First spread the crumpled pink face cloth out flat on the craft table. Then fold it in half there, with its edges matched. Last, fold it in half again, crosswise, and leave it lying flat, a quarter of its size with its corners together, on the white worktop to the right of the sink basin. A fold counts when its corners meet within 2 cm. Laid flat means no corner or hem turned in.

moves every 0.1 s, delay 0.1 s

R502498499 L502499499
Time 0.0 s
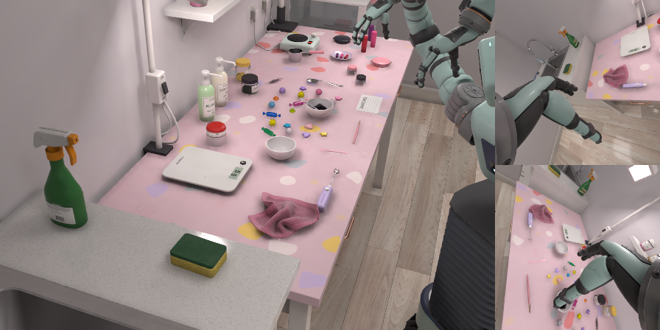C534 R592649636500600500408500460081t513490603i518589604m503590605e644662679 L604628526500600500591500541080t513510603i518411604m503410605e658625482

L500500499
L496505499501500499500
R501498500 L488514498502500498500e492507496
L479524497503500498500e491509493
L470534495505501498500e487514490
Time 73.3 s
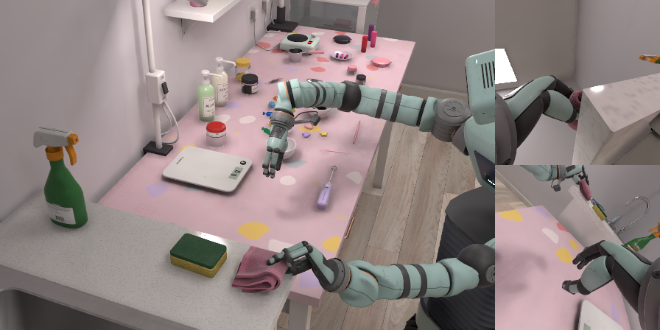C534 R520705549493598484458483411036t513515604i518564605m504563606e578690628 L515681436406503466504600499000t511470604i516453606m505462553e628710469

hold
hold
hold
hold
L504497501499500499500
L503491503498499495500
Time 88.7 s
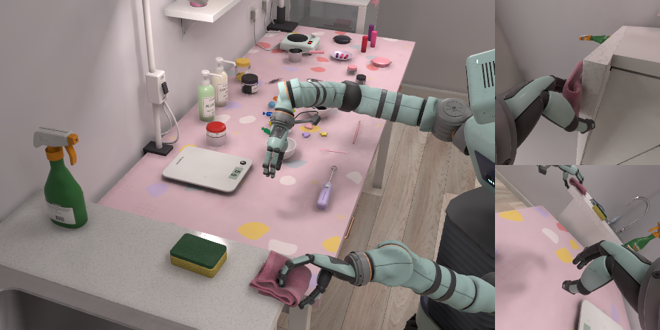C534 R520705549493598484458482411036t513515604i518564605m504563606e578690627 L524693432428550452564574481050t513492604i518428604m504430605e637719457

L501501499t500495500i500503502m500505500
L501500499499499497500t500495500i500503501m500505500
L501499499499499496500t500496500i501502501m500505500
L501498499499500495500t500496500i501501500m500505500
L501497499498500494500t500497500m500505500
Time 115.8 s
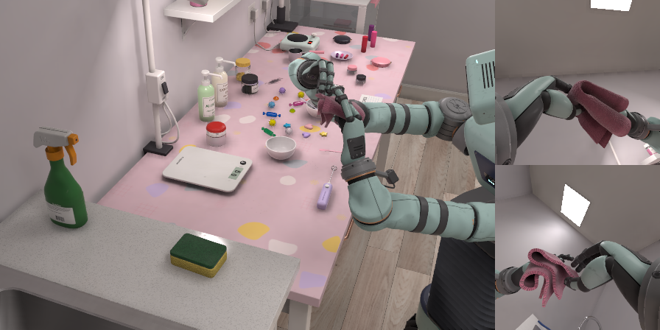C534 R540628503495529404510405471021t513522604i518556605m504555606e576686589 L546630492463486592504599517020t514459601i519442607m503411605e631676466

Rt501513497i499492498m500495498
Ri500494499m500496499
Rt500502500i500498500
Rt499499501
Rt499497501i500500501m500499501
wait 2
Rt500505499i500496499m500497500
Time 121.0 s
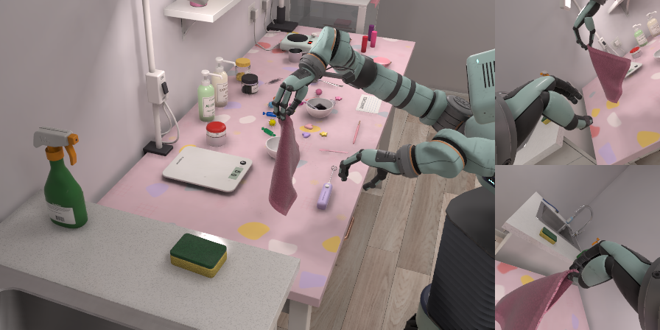C534 R523654529470592473432460439000t512532603i517546604m504545604e582662610 L559669488466591525588540474036t513485604i517436605m503436605e667640454

L500498500
hold
hold
L501498501
hold
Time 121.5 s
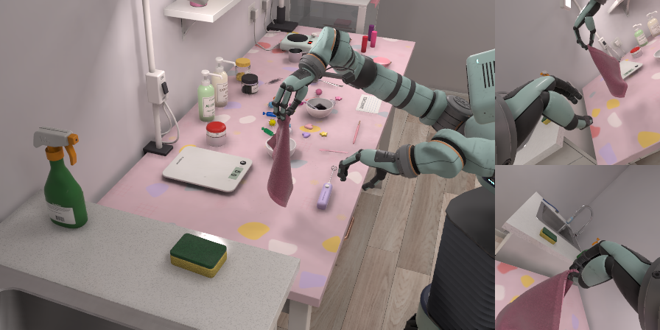C534 R523654528470592473432460439000t512532603i517546604m504545604e582662610 L559669488466591525588540474036t513485604i517436605m503436605e666640454

hold
hold
hold
hold
hold
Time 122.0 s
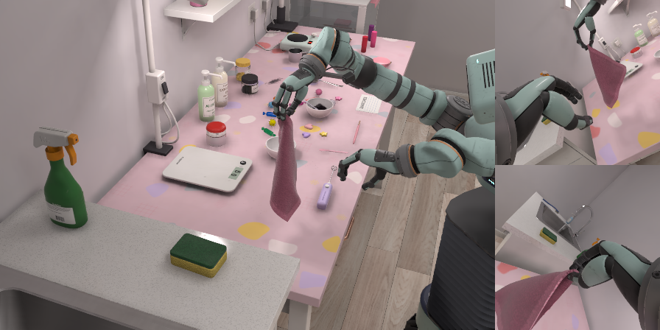C534 R523654528470592473432460439000t512532603i517546604m504545604e582662610 L559669488466591525588540474036t513485604i517436605m503436605e666640454

hold
hold
hold
hold
hold
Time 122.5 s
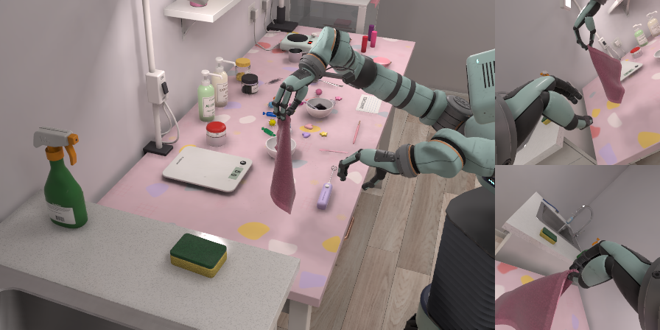C534 R523654528470592473432460439000t512532603i517546604m504545604e582662610 L559669488466591525588540474036t513485604i517436605m503436605e666640454

hold
hold
hold
hold
hold
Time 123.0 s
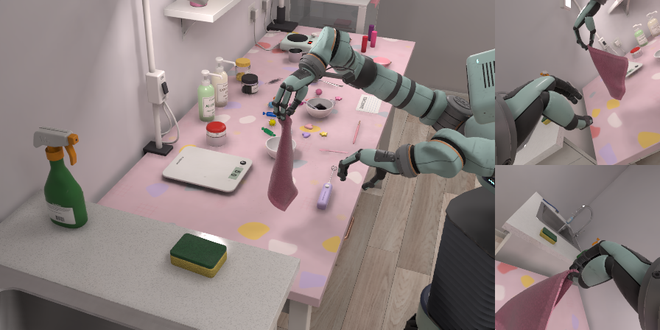C534 R523654528470592473432460439000t512532603i517546604m504545604e582662610 L559669488466591525588540474036t513485604i517436605m503436605e666640454

hold
hold
hold
hold
hold
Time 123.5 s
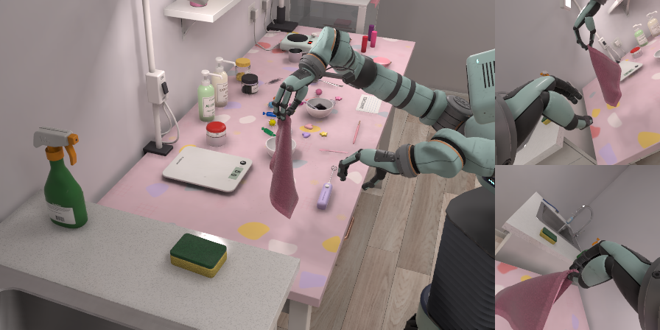C534 R523654528470592473432460439000t512532603i517546604m504545604e582662610 L559669488466591525588540474036t513485604i517436605m503436605e666640454

hold
hold
hold
hold
hold
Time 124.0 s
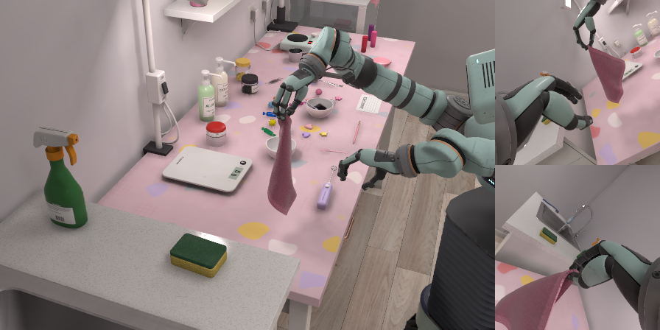C534 R523654528470592473432460439000t512532603i517546604m504545604e582662610 L559669488466591525588540474036t513485604i517436605m503436605e666640454

hold
hold
hold
hold
hold
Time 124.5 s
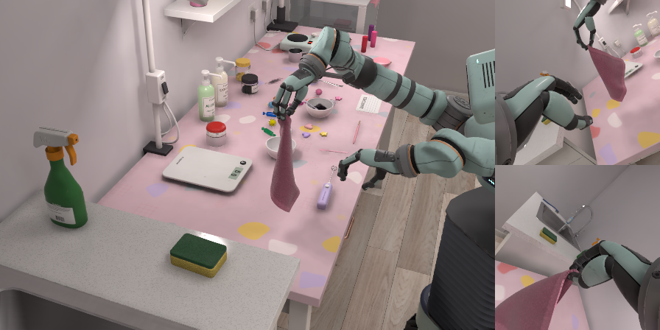C534 R523654528470592473432460439000t512532603i517546604m504545604e582662610 L559669488466591525588540474036t513485604i517436605m503436605e666640454

hold
hold
hold
hold
hold
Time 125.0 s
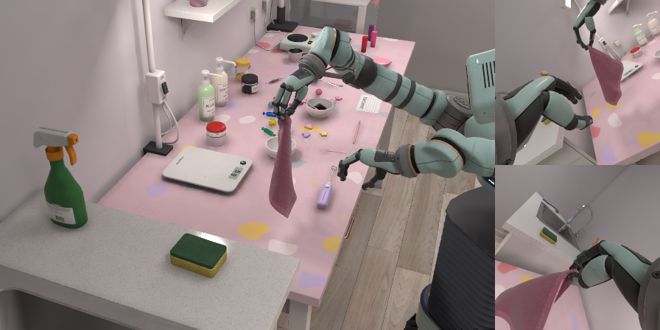C534 R523654528470592473432460439000t512532603i517546604m504545604e582662610 L559669488466591525588540474036t513485604i517436605m503436605e666640454

hold
hold
hold
hold
hold
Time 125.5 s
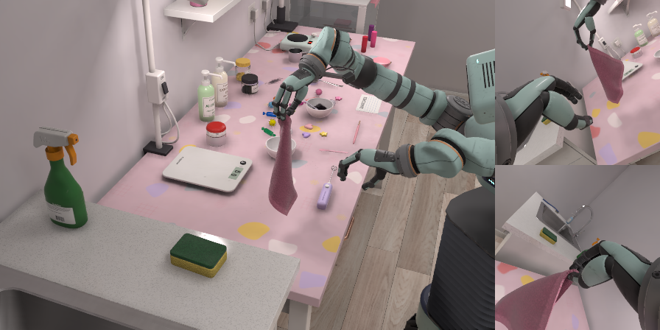C534 R523654528470592473432460439000t512532603i517546604m504545604e582662610 L559669488466591525588540474036t513485604i517436605m503436605e666640454

hold
hold
Le493510494
Le491518487
Le489523484
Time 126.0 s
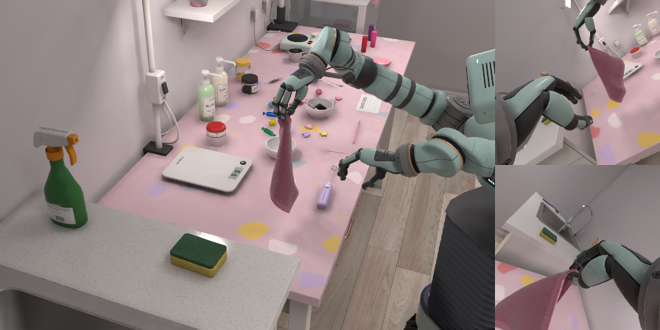C534 R523654529470592473432460439000t512532603i517546604m504545604e582663610 L559669488466591525588540474036t513485604i517436605m503436605e665643451

Le488525484
L502499500500500500500e487527485
Le486529486
L501499501e484531488
Le483531491
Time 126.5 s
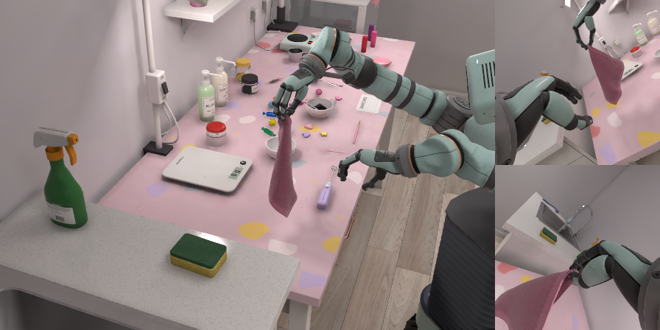C534 R523654528470591473432460439000t512532603i517546604m504545604e582663610 L559669488466591524588540474036t513485604i517436605m503436605e662654444

Le481532494
Re498504496 Le481533496
Le480535499
Le480534502
Le478535506
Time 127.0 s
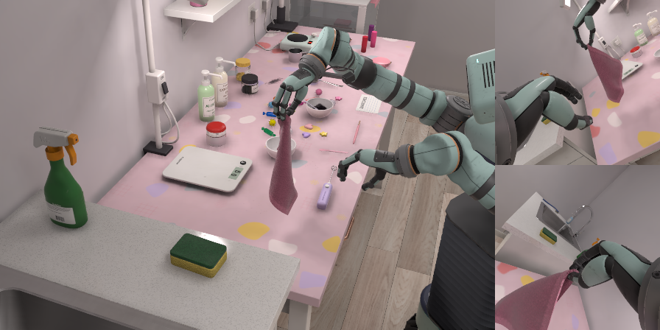C534 R523654528470592473432460439000t512532603i517546604m504545604e582663610 L559669488466591525588540474036t513485604i517436605m503436605e651674441

Le477535510
Le475535515
Le481526514
hold
hold
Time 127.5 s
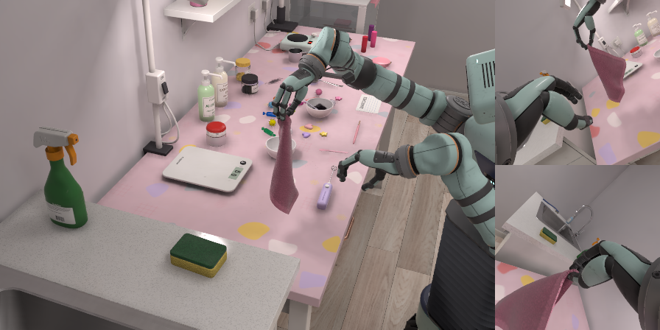C534 R523654528470592473432460439000t512532603i517546604m504545604e582663610 L559669488466591525588540475036t513485604i517436605m503436605e642688445

hold
L502498500
L501498500
R502498500500501500500 L501498500501499500500
R504498501504506502500 L502501502505496499500
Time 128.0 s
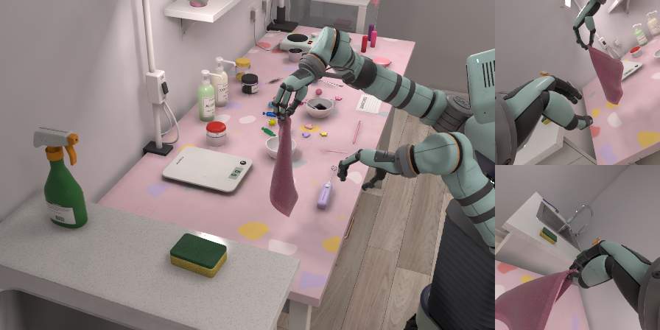C534 R523654528470592473431460439000t512532603i517546604m504545604e582663610 L559669488466591525588540475036t513485604i517436605m503436605e642688445

R506499501508513504500 L504503504510492499500
R507500500509516505500 L505504504513490499500
R507500500510517506500e506486485 L504505504513490498500
R506501500511518506500e506487480 L503506505513489497500
R506500501511518506500 L504506505514489498500
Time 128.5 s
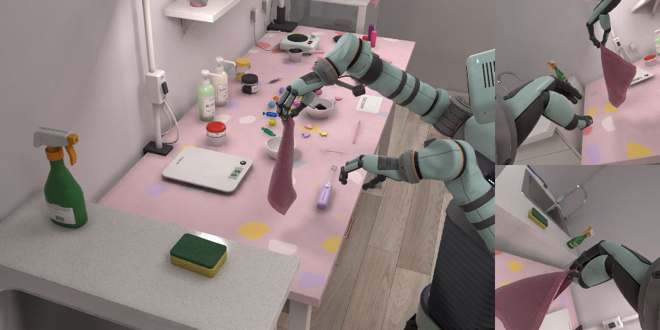C534 R525655530457590501419462455000t512532603i517545604m504545604e585656604 L560672490463585538592540501036t513485604i517436605m503436605e645692442

R506500501511518506500 L504506505514489498500
R506500501511518506500 L504505505514489498500
R506501501510518506500 L504505505514489498500
R506501501510517505500 L504506505513490498500
R505500501510517505500 L503506505513490498500
